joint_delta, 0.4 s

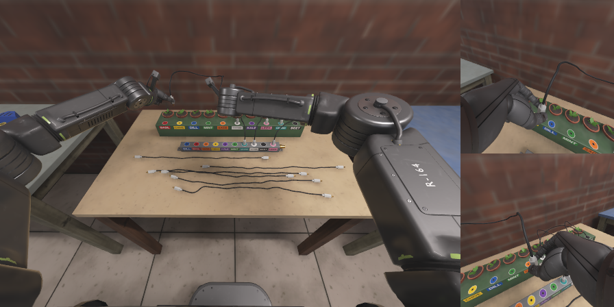R joints 96 13 -100 80 39 -64 144, 688 42 1077, 50 55 -67, 74 -67 0, 2, tips 12 30 104, 13 51 105, 5 37 53, -9 36 47, -18 35 43. L joints 90 47 -92 78 52 -41 109, 736 246 1077, 49 -56 -67, -75 -66 0, 4, tips 14 -27 104, 13 -49 105, 6 -38 53, -8 -36 47, -18 -35 43. Torso joints 738. Base. Camera 137 3 1408, 68 0 -73, 1 -100 0

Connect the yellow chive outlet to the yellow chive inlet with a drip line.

R502505500511498496504498t501512496i502489496m500500500r500500500l500500500 L502504501510494495506496t500490497i501510496m500500500r500501500l500500500 B562531500
